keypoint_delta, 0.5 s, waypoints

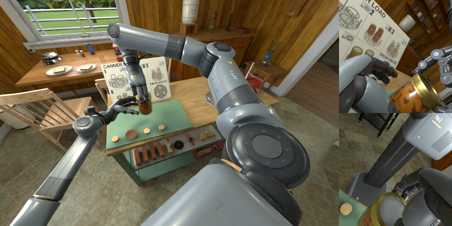R -123 325 424, -1 100 -1, 31 -1 -95, 64, tips 17 6 124, 27 86 125, 6 86 124, -14 43 56. L -164 377 415, 98 12 19, 19 -4 -98, 92, tips 17 7 124, 29 -101 125, 6 -101 125, -17 -101 121. Base. Head -37 46. Camera 564, 0 72 69, 100 0 0

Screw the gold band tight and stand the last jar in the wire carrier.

R500499500506499486495499513t503533495i499484499m500484497r500500500 L556504510499500505501500495t500497500i500503500m500501500r500503500 B500500500
